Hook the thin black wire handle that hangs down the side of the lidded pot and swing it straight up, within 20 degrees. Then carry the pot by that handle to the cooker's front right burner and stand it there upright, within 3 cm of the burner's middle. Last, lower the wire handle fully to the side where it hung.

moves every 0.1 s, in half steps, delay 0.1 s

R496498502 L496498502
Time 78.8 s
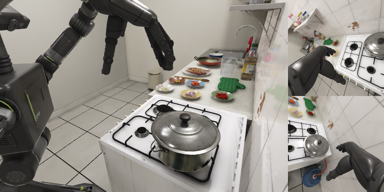C527 R500525325500600500597500524096t515488623i521606624m504606625r487607622l472604602e442522265 L496517420500600500403500476096t515512623i521394624m504394625r487393622l472396602e426508464

Lt507496501i500497499m500499500
Lt537474501i501491496m500491499r500496499
Lt558443487i503475486m500478495r499487495l497496497
Lt551418467i505469479m500461482r497472485l494491493
Lt512411453i505470475m500464479r495469480l490484486
Lt487437463i503485485m501480487l491484485
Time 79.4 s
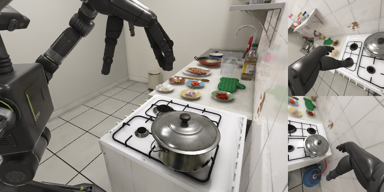C527 R500525325500600500597500524096t515488623i521606624m504606625r487607622l472604602e442522265 L496517419500600500403500476075t573462613i524373613m504371620r486379616l470394601e426508464

Lt479467481i501496495m501493493r498491492l494492492
Lt488490496i500501501m500500499l497497496
Li499518510m500510507r500504503l499500500
Lt502502501i498541510m500535515r502523513l501508504
Lt501502502i497552501m500552509r503546512l504527508
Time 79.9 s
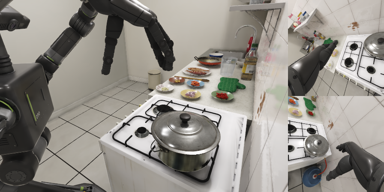C527 R500525325500600500597500524096t515488623i521606624m504606625r487607622l472604602e442522265 L496517419500600500403500476026t560399577i526365606m504352607r483359602l461383592e426507464

Lt506505501i498539492m500551498r503549503l506542502
Lt504503501m500530494r502538494l505536496
hold
Lt501501501m500505498r501508497
Lr500504498l501504497
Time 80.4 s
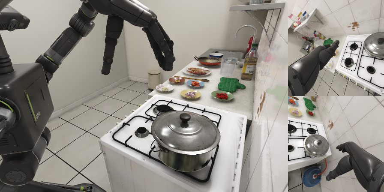C527 R500525325500600500597500524096t515488623i521606624m504606625r487607622l472604602e442522265 L496517419500600500403500476000t565403579i523419605m504413613r486418608l468428594e426508464

L498506496496492500500t499501501r500502498
L498522486487480501500
L497534477481472502500
L497538473478468501500
L497540473478466501500
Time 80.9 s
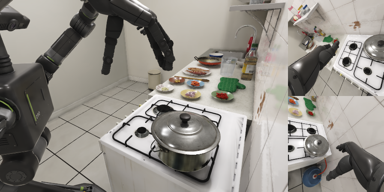C527 R500525325500600500597500524096t515488623i521606624m504606625r487607622l472604602e442522265 L496520417500600495405498468000t564404580i523419605m505416611r487421606l469432591e427509464

L495540474478466501500
L495540474479466503500
L495540474479466503500
L497540473478466501500
L497540473478466501500
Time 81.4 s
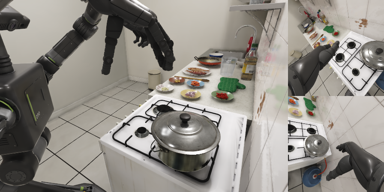C527 R500525325500600500597500524096t515488623i521606624m504606625r487607622l472604602e442522265 L496531409503597475420488441000t564405580i523419605m505416611r487421606l469432591e430512464

L495538474477468501500
L494538472477468501500
L494538472478466501500
L494540472479466503500
L494540472479466503500
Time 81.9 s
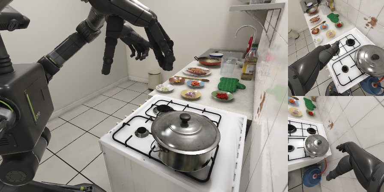C527 R500525325500600500597500524096t515488623i521606624m504606625r487607622l472604602e442522265 L496540401511591461438476426000t564405580i523419605m505416611r487421606l469432591e433516464

L496540471477466501500
L494540472478466501500
L494542472478466501500
L494540472478468501500
L494540472477466501500
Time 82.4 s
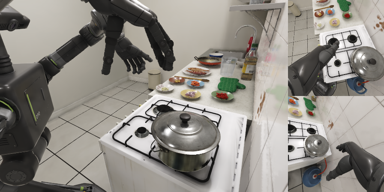C527 R500525325500600500597500524096t515488623i521606624m504606625r487607622l472604602e442522265 L496551393524583450462460416000t564405580i523419605m505416611r487421606l469432591e437520462

L494540472477466503500
L493540470479466503500
L493540470479466503500
L493540470478466501500
L493540470478466501500
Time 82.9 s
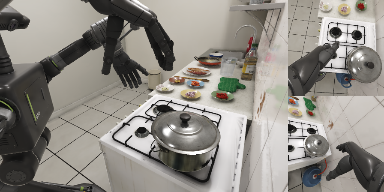C527 R500525325500600500597500524096t515488623i521606624m504606625r487607622l472604602e442522265 L496562385540573444490443419000t564405580i523419605m505416611r487421606l469432591e441525459

L495540469478468501500e512514484
L495540469478468501500
L493540470477466501500
L493540470477466501500
L495540469478466501500
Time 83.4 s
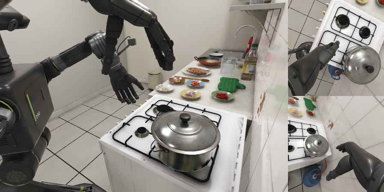C527 R500525325500600500597500524096t515488623i521606624m504606625r487607622l472604602e442522265 L496572377556562445512429431000t564405580i523419605m505416611r487421606l469432591e444529455

L494540467479466503500
L494540467479466503500
L494540467478468501500
L493540468478468501500
L493540468477466501500
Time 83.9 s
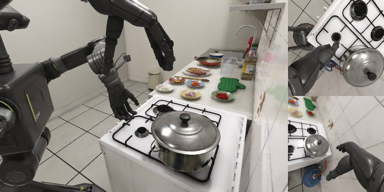C527 R500525325500600500597500524096t515488623i521606624m504606625r487607622l472604602e442522265 L496581369569555452529419450000t564405580i523419605m505416611r487421606l469432591e448535450

L494538467477466501500
L495536469478468501500
L496534471481472502500
L496524482487480501500
L497510493494490501500
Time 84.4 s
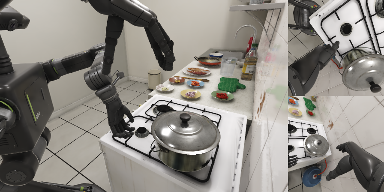C527 R500525325500600500597500524096t515488623i521606624m504606625r487607622l472604602e442521265 L496591361580547464541412476000t564405580i523419605m504416611r487421606l469432591e451542443

hold
hold
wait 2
L496496502
L496494502
hold
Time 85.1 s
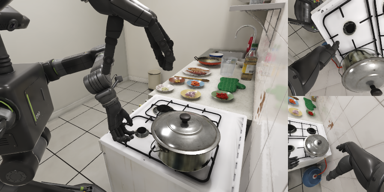C527 R500525325500600500597500524096t515488623i521606624m504606625r487607622l472604602e442521265 L496594360583546467543411482000t564405580i523419605m505416611r487421606l469432591e451543442

hold
hold
L506512489499494507500
L517526473497488512500
L527538458495482519500
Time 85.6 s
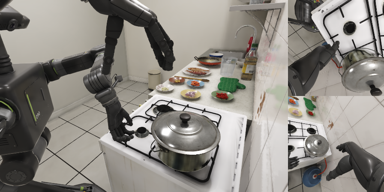C527 R500525325500600500597500524096t515488623i521606624m504606625r487607622l472604602e442521265 L496593360583546468543411482000t564405580i523419605m505416611r487421606l469432591e452543441

L533540455494480520500
L536536462492484517500
L535526476494488511500
L532516488496492506500
L528510494496496502500
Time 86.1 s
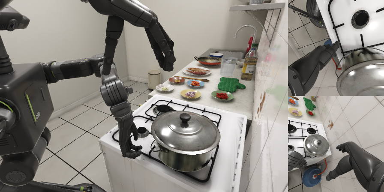C527 R501525325500600500597500524096t515488623i521606624m504606625r487607622l472604602e442521265 L505604350578558477558419494000t564405580i523419605m504416611r487421606l469432591e453551427

L525506498
L525502502
L524498505499500498500
L521498504
L512498503
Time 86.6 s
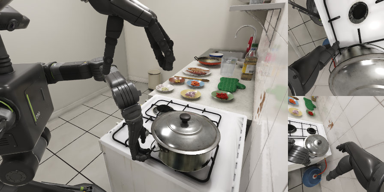C527 R500525325500600500597500524096t515488623i521606624m504606625r487607622l472604602e442521266 L512606349578558478559419497000t564405580i523419605m504416611r487421606l469432591e453554423

L503498501499500498500
hold
hold
L497496503
L495492504501500497500
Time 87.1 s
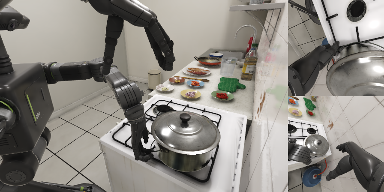C527 R500525325500600500597500524096t515488623i521606624m504606625r487607622l472604602e442521265 L514606349579557478558419497000t564405580i523419605m504416611r487421606l469432591e453554423

L493482503503500497500
L490472502507502495500
L487464501508504494500
L486462504511504491500
L485458505513506490500
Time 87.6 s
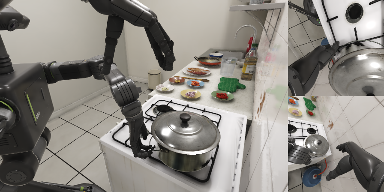C527 R500525325500600500597500524096t515488623i521606624m504606625r487607622l472604602e442521265 L513602350580556479556417493000t564405580i523419605m504416611r487421606l469432591e453551423

L482458508513510490500
L482460510513512490500
L486464513512514493500
L489468514510516493500
L493470514509516496500
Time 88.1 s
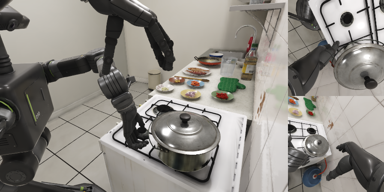C527 R500525325500600500597500524096t515488623i521606624m504606625r487607622l472604602e442521266 L510593351583552478548415481000t564405580i523419605m504416611r487421606l469432591e452543424

L496472517509518496500
L498472516508518499500
L501474517508518499500
L504476518508516499500
L506478519509516500500
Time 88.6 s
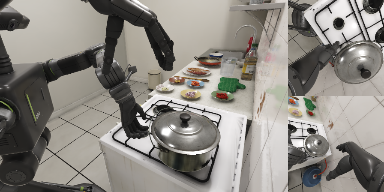C527 R500525325500600500597500524096t515488623i521606624m504606625r487607622l472604602e442521266 L509585354580552469541415466000t564405580i523419605m504416611r487421606l469432591e451539428

L509476520509516500500
L514476522512518501500
L518476527517520499500
L524478531524522496500
L530480533529522492500
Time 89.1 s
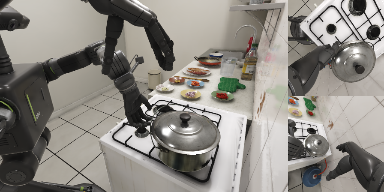C527 R500525325500600500597500524096t515488623i521606624m504606625r487607622l472604602e442521265 L512580359574555462535420452000t564405580i523419605m504416611r487421606l469432591e450537431

L536482532531520486500
L540482533530514483500e499498487
L546478530526510480500e503506486
L550478520515506480500
L555476500498508481500
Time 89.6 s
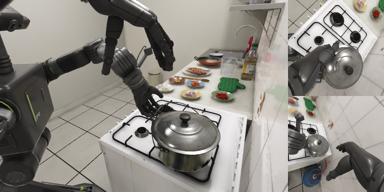C527 R500525325500600500597500524096t515488623i521606624m504606625r487607622l472604602e442522266 L521577366574557465520431431000t564405580i523419605m504416611r487421606l469432591e450535429

L549478483482510484500
L541470469470512487500
L530460463468514488500
L523452462471514489500
R496496502 L523454462473514488500e499500494
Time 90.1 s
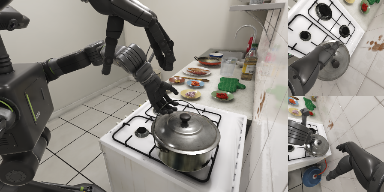C527 R500525325500600500597500524096t515488623i521606624m504606625r487607622l472604602e442521265 L534569362578541452503422438000t564405580i523419605m504416611r487421606l469432591e451537429

L525462458475512487500e500504485
L527474462477510488500e502510480
L523484468482506488500i500501499
L515492480488504492500
L505492491
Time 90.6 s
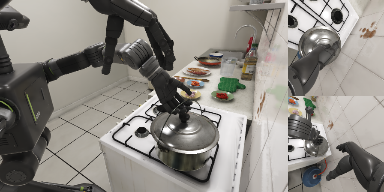C527 R500525325500600500597500524096t515488623i521606624m504606625r487607622l472604602e442521265 L541561352576522439490411455000t564405580i523419605m504416611r487421606l469432591e451539426

Li500501500
hold
hold
L497492503i501502500
L497488503
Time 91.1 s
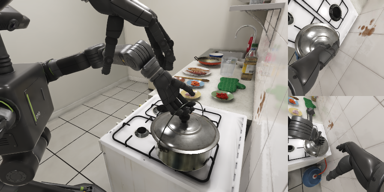C527 R500525325500600500597500524096t515488623i521606624m504606625r487607622l472604602e442521265 L542560350576519438488410458000t564405580i523419605m504416611r487421606l469432591e451539425

L496480502
L495474502
L486470508i500502500
L479470518503498501500
L469476529503498503500
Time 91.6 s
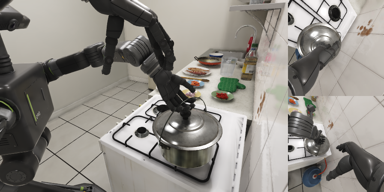C527 R501525325500600500597500524096t515488623i521606624m504606625r487607622l472604602e442521265 L542556351576519437488410458000t564405580i523419605m504416611r487421606l469431591e450537425

L459482536506498504500i500502500l499500500
L449490544506498504500
L443496549507496506500
L439498555507496506500
L435498555507496506500
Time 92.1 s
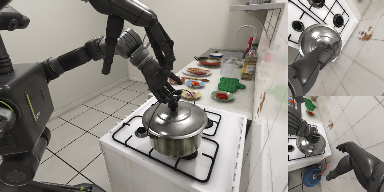C527 R500525325500600500597500524096t515488623i521606624m504606625r487607622l472604602e442521265 L532554360577524440491412454000t564405580i523420605m504416611r487421606l468431591e449532438

L433500558510496507500
L433500558510496507500l501501500
L435498557508496508500
L436498554507496506500
L443500549507496506500
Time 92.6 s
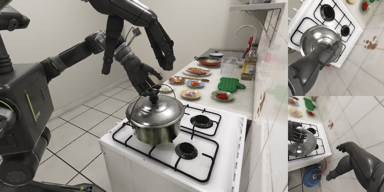C527 R500525325500600500597500524096t515488623i521606624m504606625r487607622l472604602e442521265 L518555372577530444497414449000t564405580i523420605m504416611r487421606l468431591e444528453

L451504543507498506500l500500499
L461508535506498504500
L468512527504498505500
L479514516503498503500
L489516509
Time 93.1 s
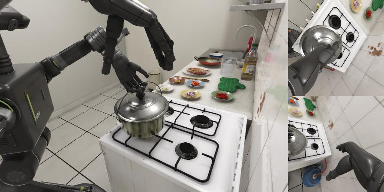C527 R500525325500600500597500524096t515488623i521606624m504606625r487607622l472604602e442522265 L505557383577536448502416445000t564405580i523420605m504416611r487421606l469432590e440527463

L493516505l500500501
L496516502
L496514502
L496512502i501501500
L496508502
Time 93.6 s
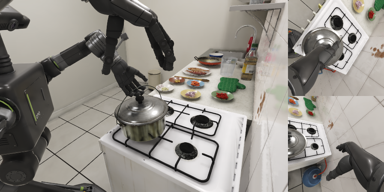C527 R501525325500600500597500524096t515488623i521606624m504606625r487607622l472604602e442522265 L504562384577537448502417445000t564405580i523420605m504416611r487421606l469431591e440529464

L496504502
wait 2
Li499500499
hold
Li499499500
L493500510499500498500
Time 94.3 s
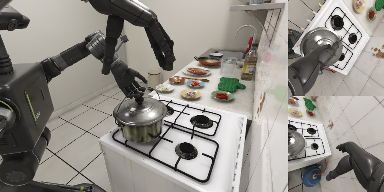C527 R500525325500600500597500524096t515488623i521606624m504606625r487607622l472604602e442522265 L504563384577537449503417444000t564405580i523421604m504416611r487421606l469431591e440529464

L484500522497502497500
L472504536493504494500
L460506548492506491500
L454514551495506489500e463512566
L455520546499506494500
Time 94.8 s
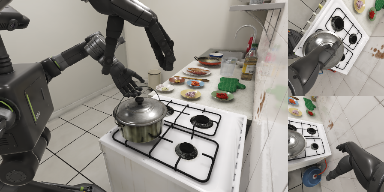C527 R500525325500600500597500524096t515488623i521606624m504606625r487607622l472604602e442521265 L499564390577532446498415447000t564405580i523420605m504416611r487421606l469431591e437531473

L463524536509504500500
L474524520521502508500
L486524508532498514500
L493522503538496516500
L494520501537496514500
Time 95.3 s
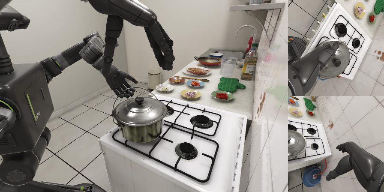C527 R500525325500600500597500524096t515488623i521606624m504606625r487607622l472604602e442522265 L491570397575540448498422438000t564405580i523420605m504416611r487421606l469431591e433531478

L492520501537494514500
L490522502535494515500
L489524505535492515500
L482524504530492518500
L471526504523490523500
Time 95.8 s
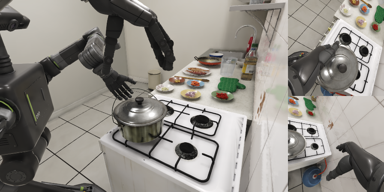C527 R500525325500600500597500524096t515488623i521606624m504606625r487607622l472604602e442522265 L490577398571561465510443419000t564405580i523420605m504416611r487421606l469431591e438525464

L464522507509490526500
L462516508495490524500
L470506507488494518500
hold
hold
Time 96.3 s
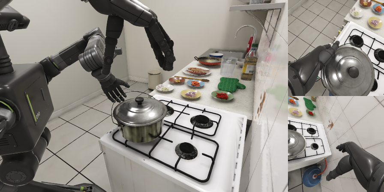C527 R500525325500600500597500524096t515488623i521606624m504606625r487607622l472604602e442522265 L482583399559577477526455415000t564405580i523420605m504416611r487421606l469431591e440526461

hold
hold
hold
L491498500492492508500
L483496496486484517500
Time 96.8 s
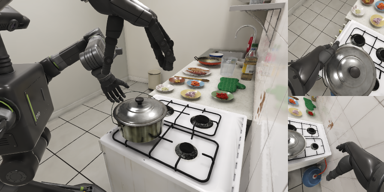C527 R500525325500600500597500524096t515488623i521606624m504606625r487607622l472604602e442522265 L481583399557578475527453416000t564405580i523420605m504416611r487421606l469431591e440526461

L477496493479480522500
L474498492477478521500
L474502492472476516500e497512519
L474504492473476512500
L476506491472476506500
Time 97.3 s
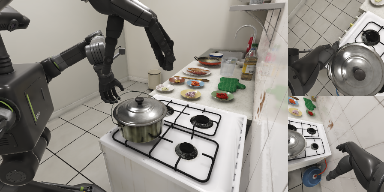C527 R500525325500600500597500524096t515488623i521606624m504606625r487607622l472604602e442522265 L477583397550582471546447429000t564405580i523420605m504416611r487421606l469431591e441529464

L475512489472476501500
L480514489476478495500
L483516490482480493500
L486518489485482491500
L489520490488484492500
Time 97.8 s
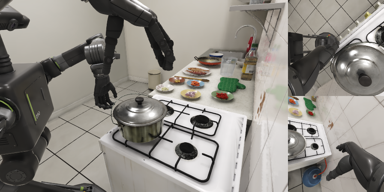C527 R500525325500600500597500524096t515488623i521606624m504606625r487607622l472604602e442521265 L472586394557574464559433455000t564405580i523420605m504416611r487421606l469431591e439533470

L492520491490486493500
L493520490493486494500
L493524490493486494500
L495524489495486493500
L497526488494486492500
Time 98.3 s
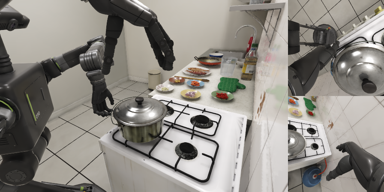C527 R500525325500600500597500524096t515488623i521606624m504606625r487607622l472604602e442521265 L471592391566568466560426469000t564405580i523420605m504416611r487421606l469431591e440536470

L500528485494484492500
L503532486496484491500
L505532487496486491500
L509532490497488493500
L512530493497488493500
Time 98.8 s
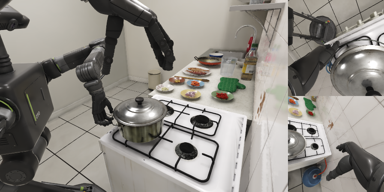C527 R500525325500600500597500524096t515488623i521606624m504606625r487607622l472604602e442521265 L472598388573562473558422478000t564405580i523420605m504416611r487421606l469431591e443539467

L510528493498490495500
L506526493498492496500
L493522494499494498500
L482516493499496498500e506498484
L473504492500498496500e504492485
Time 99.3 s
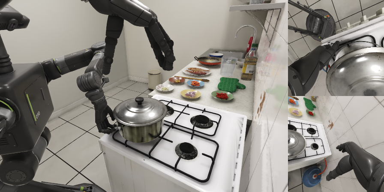C527 R500525325500600500597500524096t515488623i521606624m504606625r487607622l472604602e442521265 L474606385579558478556418485000t564405580i523420605m504416611r487421606l469431591e446543463

L470494496e502492490
L466486497498502496500e499488492
L464484498498502496500e498486496
L462472499497500493500
L460458498498500490500
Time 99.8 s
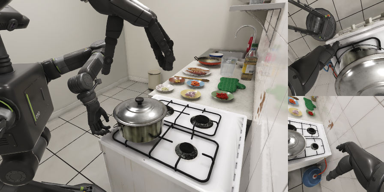C527 R500525325500600500597500524096t515488623i521606624m504606625r487607622l472604602e442522265 L467605384581555478553417486000t564405580i523420605m504416611r487421606l469431591e446540461

L460442498496500486500
L461430500496500486500
L468434501497500488500
L476446500498500490500
L487470499
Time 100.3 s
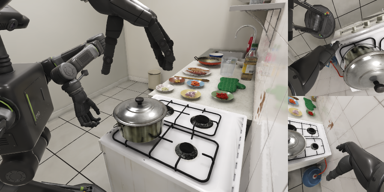C527 R500525325500600500597500524096t515488623i521606624m504606625r487607622l472604602e442521265 L458591383586546477545411488000t564405580i523420605m504416611r487421606l469431591e443531460

L494488501
hold
hold
hold
hold
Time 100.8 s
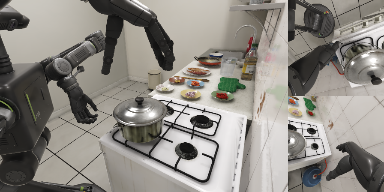C527 R500525325500600500597500524096t515488623i521606624m504606625r487607622l472604602e442521265 L456588383587544477543410489000t564405580i523420605m504416611r487421606l469431591e442529460

hold
hold
hold
hold
hold
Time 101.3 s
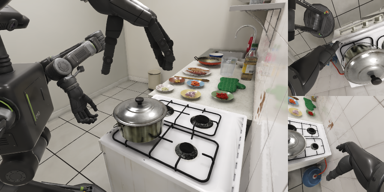C527 R500525325500600500597500524096t515488623i521606624m504606625r487607622l472604602e442521265 L456588383587544477542410489000t564405580i523420605m504416611r487421606l469431591e442529460

done
